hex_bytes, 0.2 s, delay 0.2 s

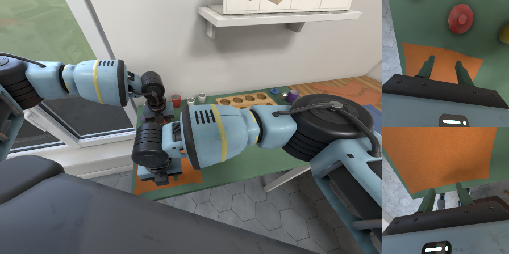R -82 435 141, 0 100 0, 98 0 19, 51. L -122 435 361, 0 100 0, 98 0 18, 51. Base. Head 15 50. Camera 495, 0 77 64, 100 0 0

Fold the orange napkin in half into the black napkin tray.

7FE8008B680080080089A80D7FC8BE80080080089A800800800800800
